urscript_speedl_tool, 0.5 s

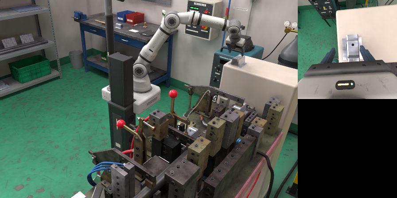R 593 623 1674, 33 86 38, 76 0 -65, 80. Base. Camera 1933, 1 51 86, 100 -2 0

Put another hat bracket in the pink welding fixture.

speedl(in_tool([0.002, 0.018, 0.032, 0.00, -0.01, 0.01]), a=5)
rq_move(70)
set_base([0.000, 0.000, 0.000])
